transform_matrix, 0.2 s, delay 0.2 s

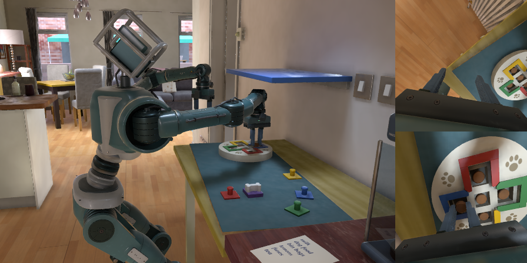R 593 -20 60, 0 0 -100, -100 8 0, 24. L 442 234 160, 0 0 -100, 43 -91 0, 70. Base. Camera -191 -1193 459, 38 89 -24, 92 -39 0
right matrix: -0.084 -0.997 -0.001 0.593 -0.997 0.084 -0.001 -0.020 0.001 0.001 -1.000 0.060; gripper: 0.024
left matrix: 0.905 0.425 -0.004 0.442 0.425 -0.905 0.002 0.234 -0.003 -0.004 -1.000 0.160; gripper: 0.070
base: 0.000 0.000 0.000

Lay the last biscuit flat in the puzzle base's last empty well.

right matrix: -0.083 -0.997 0.006 0.593 -0.997 0.083 -0.005 -0.020 0.005 -0.006 -1.000 0.049; gripper: 0.039
